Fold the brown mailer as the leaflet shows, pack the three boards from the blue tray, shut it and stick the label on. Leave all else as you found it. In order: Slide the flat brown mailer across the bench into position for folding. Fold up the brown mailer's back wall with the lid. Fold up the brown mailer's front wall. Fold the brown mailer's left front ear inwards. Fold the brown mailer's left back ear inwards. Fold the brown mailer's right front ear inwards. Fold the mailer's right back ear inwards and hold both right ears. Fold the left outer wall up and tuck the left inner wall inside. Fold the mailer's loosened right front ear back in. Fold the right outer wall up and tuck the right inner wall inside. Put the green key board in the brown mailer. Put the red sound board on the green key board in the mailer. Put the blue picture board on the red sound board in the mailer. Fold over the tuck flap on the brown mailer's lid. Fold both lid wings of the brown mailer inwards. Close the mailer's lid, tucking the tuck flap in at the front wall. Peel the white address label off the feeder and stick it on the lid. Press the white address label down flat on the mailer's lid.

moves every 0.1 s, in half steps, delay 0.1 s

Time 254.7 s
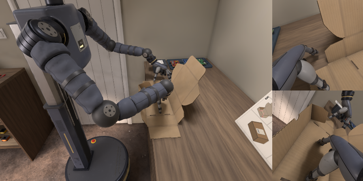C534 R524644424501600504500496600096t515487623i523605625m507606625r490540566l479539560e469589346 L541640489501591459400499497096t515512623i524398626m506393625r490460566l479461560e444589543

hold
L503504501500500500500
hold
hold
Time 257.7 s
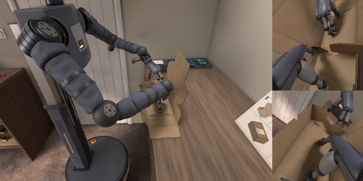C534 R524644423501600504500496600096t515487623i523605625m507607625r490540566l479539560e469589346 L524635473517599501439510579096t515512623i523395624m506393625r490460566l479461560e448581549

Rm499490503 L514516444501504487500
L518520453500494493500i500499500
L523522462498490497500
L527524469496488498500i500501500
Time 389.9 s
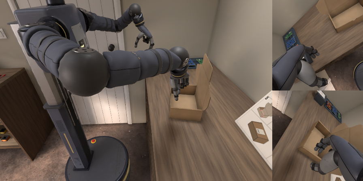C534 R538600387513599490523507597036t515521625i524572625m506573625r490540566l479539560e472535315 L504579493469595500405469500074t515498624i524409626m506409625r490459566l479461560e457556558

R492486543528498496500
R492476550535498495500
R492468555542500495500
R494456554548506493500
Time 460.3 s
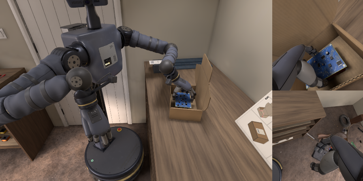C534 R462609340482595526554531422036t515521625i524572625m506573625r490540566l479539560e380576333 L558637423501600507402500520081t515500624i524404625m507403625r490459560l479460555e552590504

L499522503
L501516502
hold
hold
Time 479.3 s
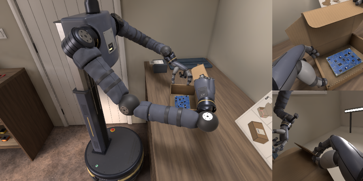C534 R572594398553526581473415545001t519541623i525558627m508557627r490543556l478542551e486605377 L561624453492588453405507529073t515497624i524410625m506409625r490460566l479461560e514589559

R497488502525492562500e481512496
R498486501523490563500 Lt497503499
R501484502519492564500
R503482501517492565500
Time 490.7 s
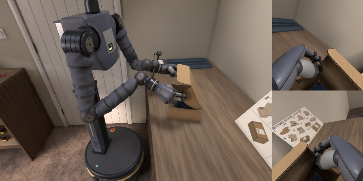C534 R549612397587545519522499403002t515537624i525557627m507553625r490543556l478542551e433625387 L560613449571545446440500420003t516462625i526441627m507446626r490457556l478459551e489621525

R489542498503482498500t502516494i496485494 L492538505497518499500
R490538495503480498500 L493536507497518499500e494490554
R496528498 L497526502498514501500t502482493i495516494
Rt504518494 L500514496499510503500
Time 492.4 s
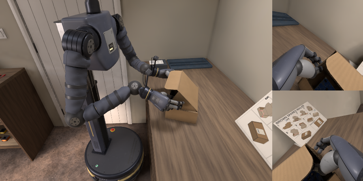C534 R542618397585542531534500406046t515515625i525581625m507573625r490542560l478541554e420621377 L558621451565541437430500428000t516461624i524446626m507447625r490457556l478459551e486620537

R464488461495480510500i499507501m500517499r500500502l501499504e471444402
R483478432488466519500i500501501m500509499r500500502e499400333
R510456430481456526500r500500502e544368311
R531440445474452533500r500500502l500500501
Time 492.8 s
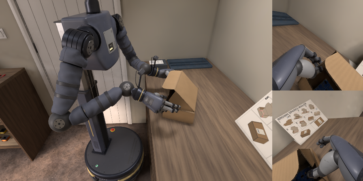C534 R534615390577550541547499412084t515497625i524597625m507596625r490541564l479539559e414609358 L558621451565541436430500429000t516461624i524446626m507447625r490457556l478459551e486620537

R541438467470456535500r500499501e593372385
R540442482469458534500r500499501e589406435
R536448501471458533500
R534458524472456534500
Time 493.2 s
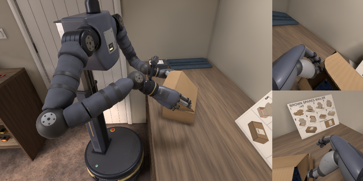C534 R540604382546575548574497433084t515497625i524597625m507597625r490540566l479539560e433583331 L558621451565542436430500429000t516461624i524446626m507447625r490457556l478459551e486620537

R532468551472454534500 Lt501483494i497513495
R530476581470450535500
R527484599471448537500
R525488607471448537500
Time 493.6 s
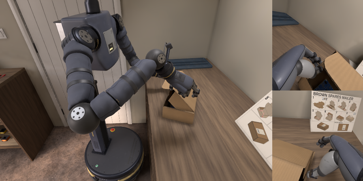C534 R546597394503593537594511467084t515497625i524597625m507597625r490540566l479539560e469581338 L558621451565542436430500429000t516461624i524446626m507447625r490457556l478459551e486620537

R521494600473454531500
R515506580479468523500
R511518555488482515500
R506524532
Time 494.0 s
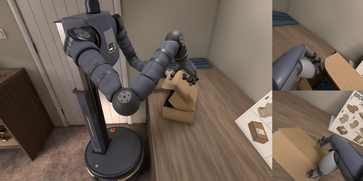C534 R549596411475595518596527491084t515497625i524597625m507597625r490540566l479539560e488578350 L558621451565541436430500429000t516462625i524446626m507448625r490457556l478459551e486620537

R503526517500498500500
R503528512
R503522512
R503512508
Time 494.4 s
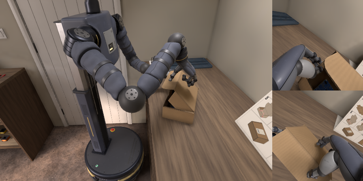C534 R550602417472595516595529494084t515497625i524597625m507597625r490540566l479539560e491580354 L558621451565542436430500429000t516462624i524446626m507448625r490457556l478459551e486620537

hold
hold
L502498499t501485495i498510496m499505498
L502494499t500494498i499504498m499502499
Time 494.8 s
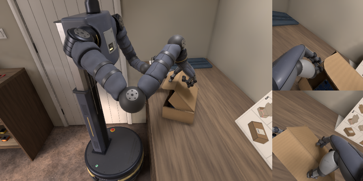C534 R550604418472595516595529493084t515497625i524597625m507597625r490540566l479539560e491581354 L558621451565542436430500429000t516462625i524446626m507448625r490457556l478459551e486620537

Lt500501500i500499500m500499500
Lt500502500i499498500m500498500
Lt500503500i500497500m501497500
L496498500t500504500i500496500m501496500
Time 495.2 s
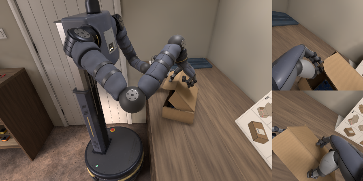C534 R550603418472595516595529493084t515497625i524597625m507597625r490540566l479539560e491581354 L558620451564542436430500429003t515464625i524444626m507446625r490457556l478459551e486620537

L481498507t500509500i500489499m500489500r500502504l500500502
L464496518t500516500i499485500m499484500r500501503l500501503
Rt500500499 L458494527500504500500t500522499i499482499m499480500r500502507l501502506
R498500501 L465494534503510501500t500520500i500481500m499479501e489482554
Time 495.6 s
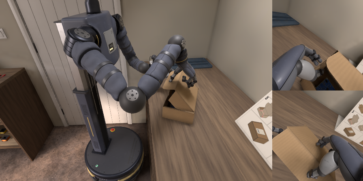C534 R550604417472595516595529493084t515497625i524597625m507597625r490540566l479539560e491581354 L553620453564542436429500429029t515476625i524431626m507432625r490458559l478459554e482619541

L494492551510532505500i500486499m500485500r500500504l500500503e521442608
L530488562515554509500t500505500i500492500m500492500r500500502l500500502e552394647
L567490546524560511500r500500502l500500502e580378620
Rt500500501 L596494517532556510500
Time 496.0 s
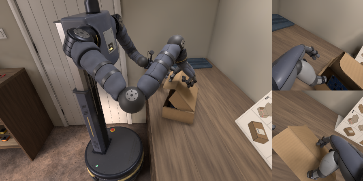C534 R550604418472595516595529493084t515497624i524597625m507597625r490540566l479539560e491581354 L553618463542551425412502452062t515492625i523415625m507415625r490459564l478460558e492601566

Rt500500501 L614496494539550509500
L619496479540544508500r500500501
L619496475540542508500
L617498471538540507500e604424439
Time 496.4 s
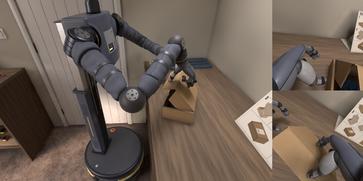C534 R550604417472595516595529493085t515496625i524597625m507597625r490540566l479539560e491581354 L576619462512573433401504487062t515492624i523414626m507414625r490459566l479461559e514584563

Rt499501500 L605506457531534504500e594440420
L588514437525528503500
L558524416515516502500
L535532405
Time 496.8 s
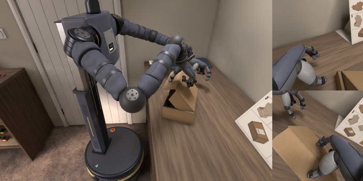C534 R550604418472595516595529493085t515497624i524597625m507597625r490540566l479539560e491581354 L596622452494586449401500511062t515492624i523414626m507414625r490459566l479461559e530576543

L517538404502500499500
L506538409
L491536418e504518424
L475534433e498518444
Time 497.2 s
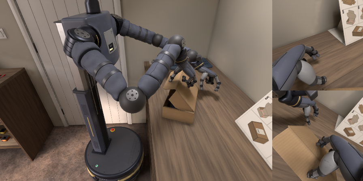C534 R550604418472595516595529493084t515497625i524597625m507597625r490540566l479539560e491581354 L599630432493586450401499512062t515492624i523414626m507414625r490459566l479461559e533580525

L468522461
L470510490
hold
L494500502
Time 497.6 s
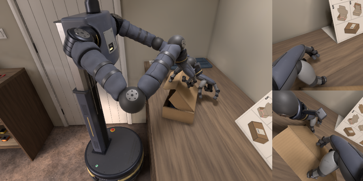C534 R550604417472595516595529493084t515497625i524597625m507597625r490540566l479539560e491581354 L594634425494587450401500512062t515492624i523414626m507414625r490459566l479461559e532583522

hold
Rt501500500
Lt500501500
Rt501501500 Lt499502500
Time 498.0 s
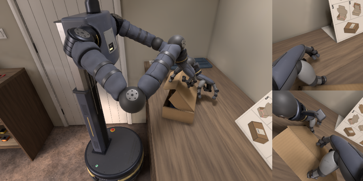C534 R550604418472595516595529493085t515497624i524597625m507597625r490540566l479539560e491581354 L593634425494587450401500512061t515491625i523414626m507414625r490459566l479461559e532583523

hold
L498500501
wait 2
R487500501500510500500 L497500502
R475500502500520500500 L495500503
R468500501499522498500
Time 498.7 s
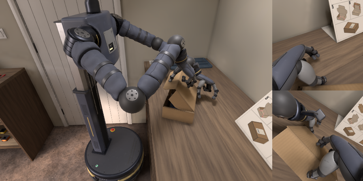C534 R548604418473595517595529489084t515497624i524597625m507597625r490540566l479539560e490582354 L593634426494587450401500512062t515492625i523414626m507414625r490459566l479461559e532584523

R471502502498522497500
R481502500499514498500
Rt500499500 Lt500499500
R500502500
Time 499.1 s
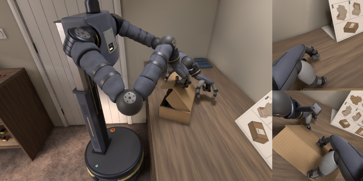C534 R543604418477595520593527477084t515497624i524597625m507597625r490540566l479539560e489583354 L592634426494586450401500512063t515493625i523414626m507414625r490459566l479461559e532584523

hold
hold
Rt500501500
R498504501500500496500t500509500
R497510502497500488500t500512500
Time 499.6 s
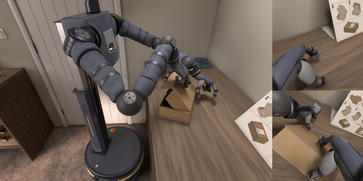C534 R544604418477595520593527477085t515497624i524597625m507597625r490540566l479539560e488584353 L592634426494586450401500512062t515492625i523414626m507414625r490459566l479461559e532584523

R492518503494500475500t500505501i500496501m500496500
R488526503492500465500t500502501i500494501m500494500r500500498l500500499
R488528503490500461500t500504500i500491500m500492500l500500498
R492528503491500463500t500505500m500495500r500500497
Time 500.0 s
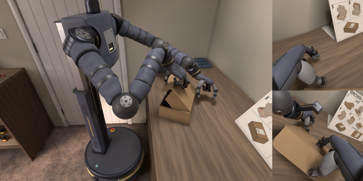C534 R543608418498599515597506476075t516503625i524593626m507592625r490540565l478539559e482588350 L592634426494586450401500512062t515492625i523414626m507414625r490459566l479461559e532584523

R498524501491500468500t500505500i499497500r500501498l501500498e470514486
R500520500493498474500t500507500i499496500m500497500
R506516498496500479500
R508516497498500482500t500507500m500497500
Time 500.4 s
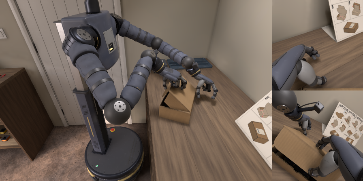C534 R543612418518598509596485477068t515505625i523588626m507588625r490541562l479539557e477590349 L592634426494586450401500512062t515492625i523414626m507414625r490459566l479461559e532584523

R510514496498500485500t500507500i500497500m500497500
R511514495496500490500t501508500 Lt500501500
R511514495m500498500
Rt501508500i500498500m500497500
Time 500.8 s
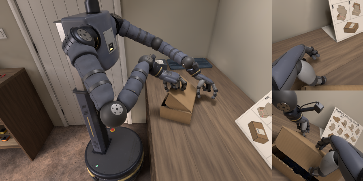C534 R545614418528596507594474477061t515508625i523584625m507584625r490541562l479539557e474592348 L592634426494587450401500512061t515491625i523414626m507414625r490459566l479461559e532584523

R504506500t501508500i500497500
Rm500497500
R500500500500500500500t501509500i500497500m500497500r499500500 Lt501502500
Rt501510500i500496500m500497500r500500499l500501499 Lt501502499
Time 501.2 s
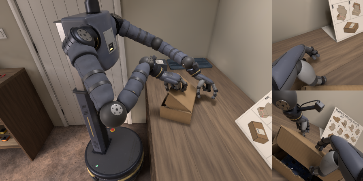C534 R545615417528596507594474477056t514510625i523582626m507581625r490541562l479539557e474592348 L592634426494587450401500512062t515491625i523414626m507414625r490459566l479461559e532584523

Rt501509499m500497499
Rt501508499r500500499
Rt501507499
Rm500498500
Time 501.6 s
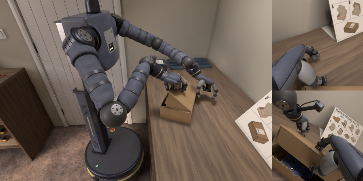C534 R546615417528596507594474477052t514513624i523581626m507580625r490541561l479540556e474592348 L592634426494587450401500512062t516492624i523414626m507414625r490459566l479461559e532584523

R497510502501500497500t501508499i500496499m500497500 Lt499502500
R495522503500502493500l500500499 L500500500
R490526504499502491500r500500499l500500498 Lt499502501
R489526505497500492500t502505500i500498500m499498500r500500498
